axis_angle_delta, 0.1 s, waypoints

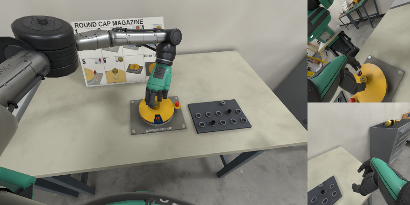R 455 -406 148, 41 57 -71, 81 -58 1, 25, tips 15 19 124, 15 75 126, 6 43 74, -10 40 66, -21 39 59. L 447 105 111, -1 1 -100, 99 -11 -1, 46, tips 15 -16 124, 23 -77 126, 6 -77 125, -10 -40 65, -21 -39 59. Base. Head 13 49. Camera 93 17 533, 61 15 -77, 23 -97 -1

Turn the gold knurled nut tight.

right position: 0.0 0.1 0.0; thumb: 0.0 0.0 0.0; index: 0.0 0.0 0.0; middle: 0.0 0.0 0.0; ring: 0.0 0.0 0.0; little: 0.1 0.0 0.0
left position: -3.6 6.3 5.0; rotation: 0.02 1.00 0.07 0.2; gripper: 4.7; thumb: 0.0 0.0 0.0; index: 0.0 0.0 0.0; middle: -0.1 0.0 0.0; ring: 0.0 0.0 -0.1; little: 0.1 0.0 0.1
base: 0.0 0.0 0.0
head: 0.0 -0.2
